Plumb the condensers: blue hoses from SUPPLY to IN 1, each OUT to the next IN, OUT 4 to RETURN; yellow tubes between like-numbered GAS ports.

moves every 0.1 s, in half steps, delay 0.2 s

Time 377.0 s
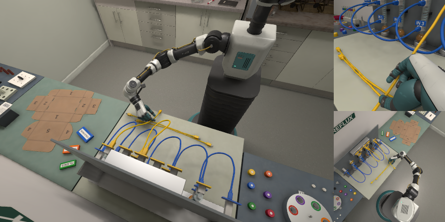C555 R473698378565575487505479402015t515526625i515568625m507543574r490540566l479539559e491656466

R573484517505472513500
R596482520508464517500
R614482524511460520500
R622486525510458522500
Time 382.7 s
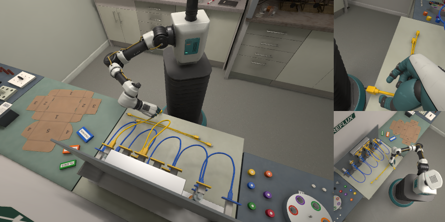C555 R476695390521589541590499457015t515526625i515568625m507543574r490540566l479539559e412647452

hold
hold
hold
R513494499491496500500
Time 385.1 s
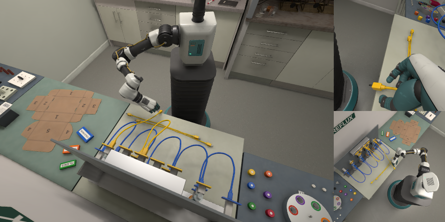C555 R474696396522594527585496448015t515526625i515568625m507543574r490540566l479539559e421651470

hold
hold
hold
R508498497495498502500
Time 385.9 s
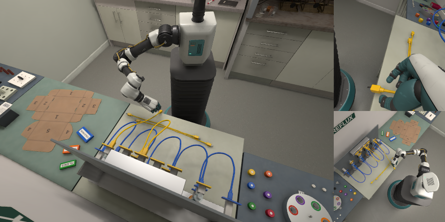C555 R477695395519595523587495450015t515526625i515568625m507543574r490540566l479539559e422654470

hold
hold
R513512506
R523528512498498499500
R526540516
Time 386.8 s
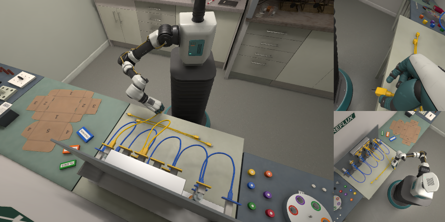C555 R482703398519596520588493452015t515526625i515568625m507543574r490540566l479539559e427663474

R499512493t500501500
R500508496t501507499i501494499r500500499
R502504496t500505500i500496500r499500500
Rt500505500i500497500r500500501
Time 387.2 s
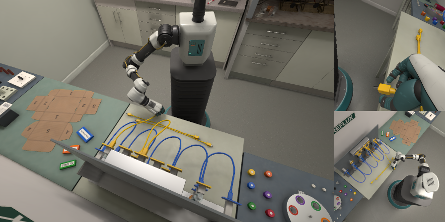C555 R482708397519596520588493452015t515526625i515568625m507543574r490540566l479539559e432670474

R504500502i500498500r500500501
Rt500504500i500496500
Rt500504500
Rt500504500i500497500
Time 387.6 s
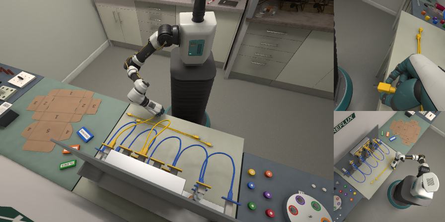C555 R482710397519596520588493452006t515532624i516564625m507543574r490540566l479539559e433672474

Rt500508498i501493498r500500499
R502494501t502520493i503481493m500500497r500500497l500500498
R502478501t503530487i505472487
R503458499t504530486i506471486m500500497r500500497l501501497
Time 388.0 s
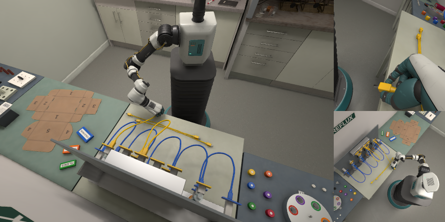C555 R482710397519596520588493452003t515535625i516561625m507543574r490540566l479539559e433672474

R502436495500502500500m500500497r500500497
R503420488500508500500i505471487m500500497r500500497l501501498
R508408466501522498500m500500497r500500497l500500498
R512404444502536496500m500500497r500500497l500500498
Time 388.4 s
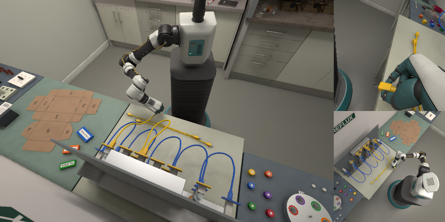C555 R482700396519596520587493451001t516536624i516561625m507544569r490540562l479540556e428664472

R510400428501548494500
R510398423501554492500i505471486m500500497r500501497l500501498
R506396422500558491500
R503398423498558490500
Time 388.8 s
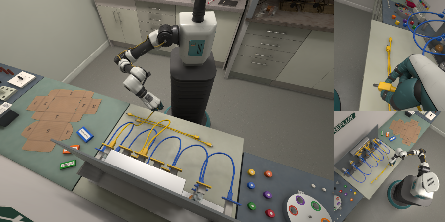C555 R483679384527595514569491429001t516537624i516561625m507544566r490540559l479541553e423656466

R497398427497558488500m500501498r500501499l500501499
R494396430494558484500
R489396436492558483500
R487402444492554483500r499501499
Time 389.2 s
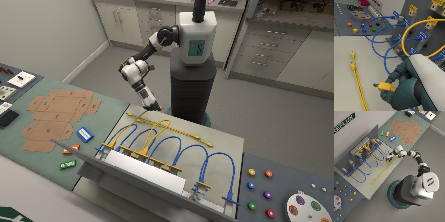C555 R483657367538593498532485406001t516537624i516561625m507544563r490541557l478542552e430664452

R489414456492546483500
R492430468493536486500
R494452480495524491500
R498472490496514494500
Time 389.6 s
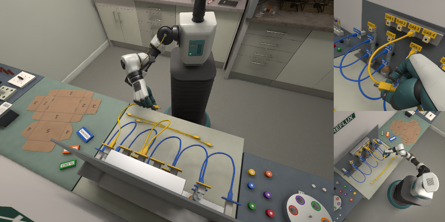C555 R480638355545586478494478403001t516537624i516561625m507545563r490542556l478542551e442668434

R501486498
R502494501
hold
hold
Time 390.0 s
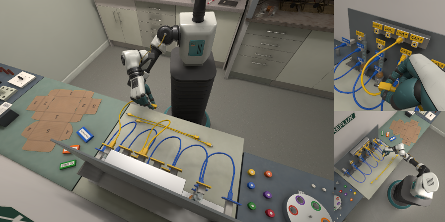C555 R479632353547584472484476404001t516537624i516561625m507545563r490542556l478542551e447669428

hold
R504496502
hold
R504494502
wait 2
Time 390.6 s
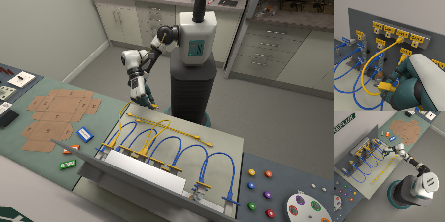C555 R479633353546584472484476404001t516537624i516561625m507545563r490542556l478542551e447669427

Rt502528487r500501500
hold
hold
B501503498
B503511493
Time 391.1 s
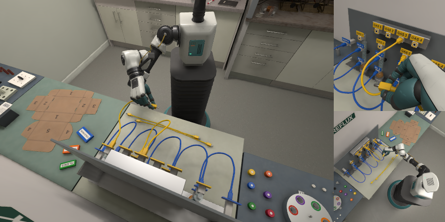C555 R479632353546584472484476404001t516536624i516561625m507545563r490543556l478542551e448669427

B507522487
R513496499 B510533481
R514496498 B514542475
B516550470
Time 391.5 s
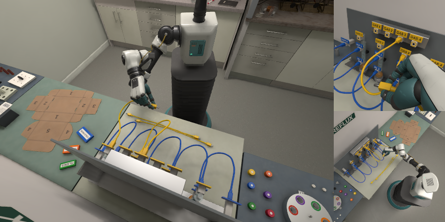C555 R480632353546584471482476404001t516536624i516561625m507545563r490543556l478542551e452669427

B518556467
B520560464
B521562462
B522564460
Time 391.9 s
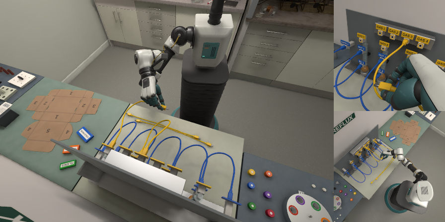C555 R492632350543584467475476406001t516536624i516561625m507545563r490543556l478542551e469669427

B521563462
B521561463
B519557466
B517550469
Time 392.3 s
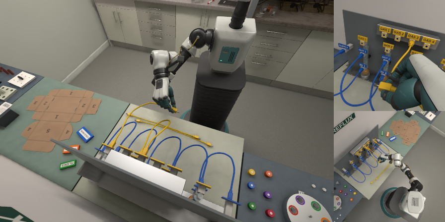C555 R504632346539584462464476410001t516536624i516561625m507545563r490543556l478542551e489669426

B514544473
B511535478
B507525485
B504515492
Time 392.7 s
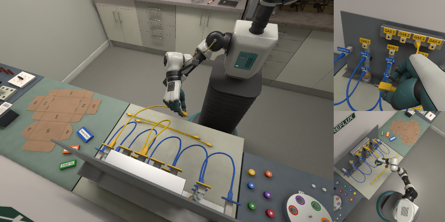C555 R514632341535584459455476414001t516536624i516561625m507545563r490543556l478542551e506668423

hold
hold
hold
hold
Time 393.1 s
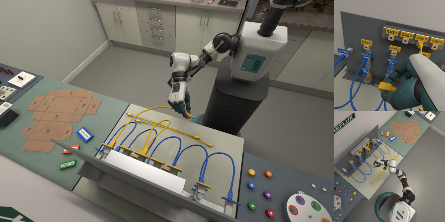C555 R517632339534584458453476415001t516537624i516561625m507545563r490543556l478542551e511668422

hold
R508496497
hold
hold
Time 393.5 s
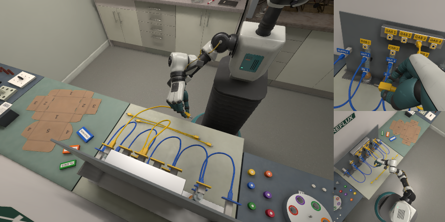C555 R516632340534584458453476415001t516537624i516561625m507545563r490543556l478542551e512669421

R499492497499506497500
R497488492499516497500
R488480484498528495500
R476474476496540489500
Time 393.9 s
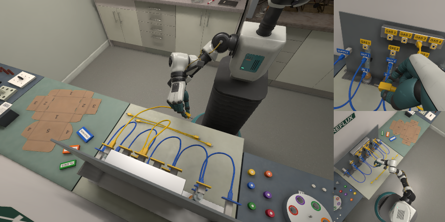C555 R516632340534583457451476416001t516537624i516561625m507545563r490543556l478542551e512669420

R459474475495550487500
R442476479496556485500
R432478481496558485500
R431480483496560485500
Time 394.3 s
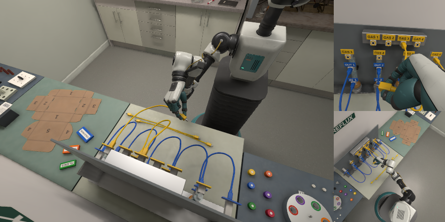C555 R510628335527580446429479433001t516537624i516561625m507545563r490543556l478542551e523670404

R430486480498560486500
R431490478499560487500
R434496475501560487500
R433500473500562489500
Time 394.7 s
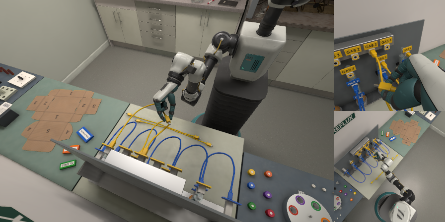C555 R494624330511576436406488469001t516537624i516561625m507545563r490543556l478542551e531666392

R437504470500562491500
R439508469499562493500
R448510464499554497500
R458508457500540500500i506470485
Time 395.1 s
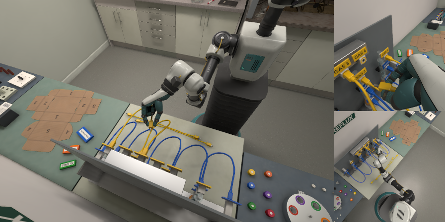C555 R479625324490576436401498513001t515537624i516561625m507545563r490543556l478542551e537658382

R469504456500524500500
R478500460
R487496470
R494496478
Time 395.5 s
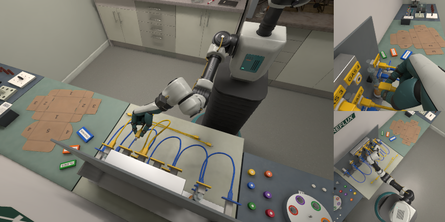C555 R468628315473576441409500542001t515536624i515561625m507545563r490543556l478542551e539649377

R499496488
hold
hold
hold
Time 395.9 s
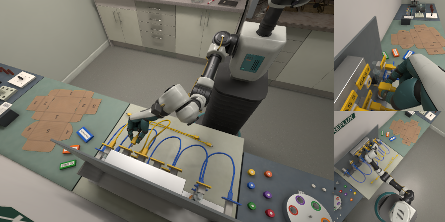C555 R466628310472576442409500543001t515536624i516561625m507545563r490543556l478542551e539645375

hold
hold
R501496503
hold
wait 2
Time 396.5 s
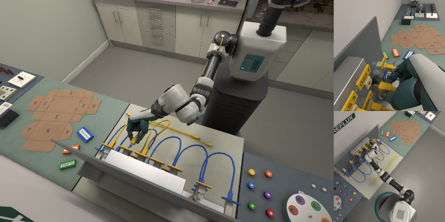C555 R466628310472576441409500542001t515536624i516561625m507545563r490543556l478542551e539645375

R500494496497502501500
R497494492
R498494490
R498494490
R498496490
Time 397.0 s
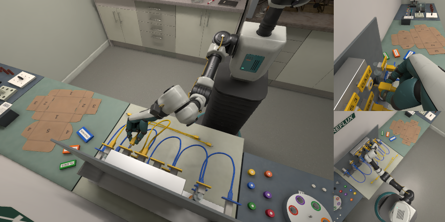C555 R465628309471575441410500543001t515536624i516561625m507545563r490543556l478542551e539644375

R499496493
R502496496
hold
hold
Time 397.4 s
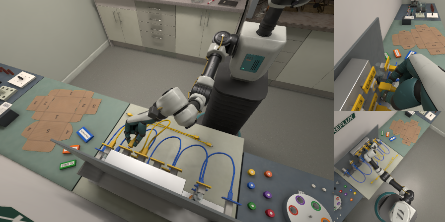C555 R464628307471576441410500543001t515536624i516561625m507545563r490543556l478542551e538642374

hold
hold
R502498495
R502500490
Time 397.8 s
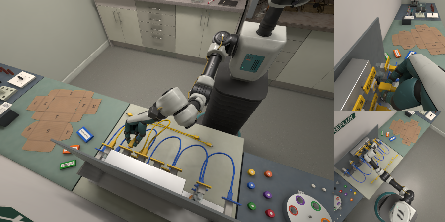C555 R464627307471575441410500543001t515536624i516561625m507545563r490543556l478542551e538642374

R502500486
R503502484
R504502482
R504502482
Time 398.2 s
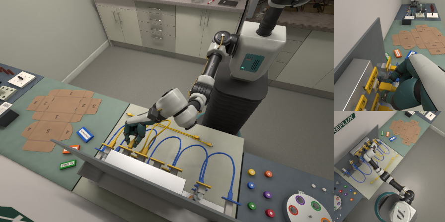C555 R463628305471575441410500544001t514537624i515561625m507545563r490543556l478542551e539641374

hold
hold
R503500493t506529487i507467484
R503498499t505523490i505474488
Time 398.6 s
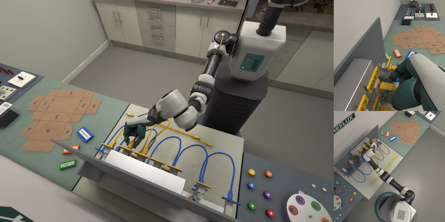C555 R463628305471575441410500544001t513537624i515561625m507545563r490543556l478542551e539640373

R503496499t501508497i501491497
R504496502498496499500t499499500i500501500
R504496506497490501500t499497500i500503500
R505498513499484502500t500495500i500504500
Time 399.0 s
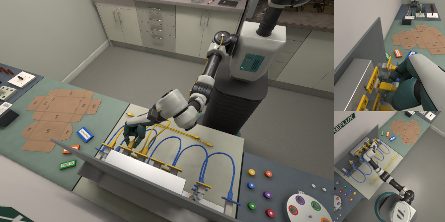C555 R463628305471575441410500543002t514537624i515563625m507545563r490543556l478542551e539641373

R506498522500478500500t501492500i500504500m500499505r500498503l500498503
R507496525500476500500m500499506r500497504l500499503
R505496524500476500500t501497501i500499500m499500506r500498506l500499504
R505498519498478499500t501505501i500495500m499500507r500499507l501498506
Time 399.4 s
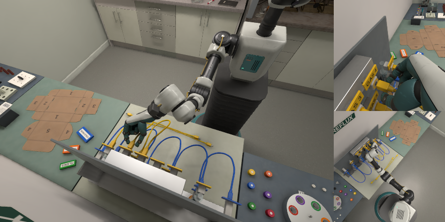C555 R464628307479575437405500532011t514530624i515567625m507544566r490541558l478541553e537645376

R504498515498484499500t501505500
R505498509500492500500t500506500i500495500m500500504
Rt500505500i500494500
Rt500504500i500494500
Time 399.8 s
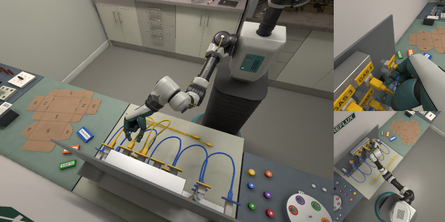C555 R465628311488574434402500518006t515532624i515564626m506543573r490540565l478539559e533650380

Rt500501499i500498499
R503496499t501510497i501491497m500500499r500501499l500500499
R502494496t500501500i500499500m500500501r500501500l501500500
R501492492t502510497i502490497m500500499r500500499l501500499
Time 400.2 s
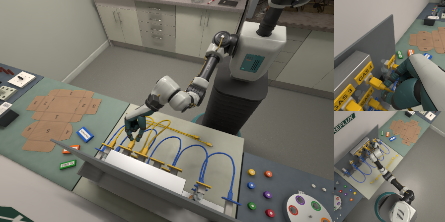C555 R465628311488575435402500518000t515536624i516558625m506544574r490540566l478539559e533650381

R502494486t503522491i504478491m500500497r500500497l501501498
R503496479t505529487i506473486l501500497
R502500475t504525489i504476488m500500497r500500497
R502502470t504522491i504479490m500500497r500500497l500500498
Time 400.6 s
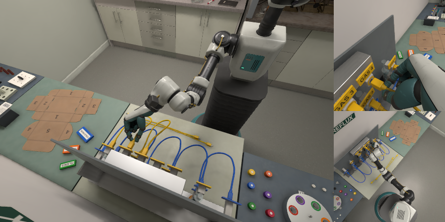C555 R464628310488575435402500519000t514538624i516556625m506544572r490540564l479539558e533649380

R504504467t504519493i504481492m500500497l500500498
R502504466t503518493i503482492m500500497r500500497l500500498
R505504469497496501500t503516494i503484493m500500497l500501498
Rt503515495i503485494m500500497r500501497l500501498
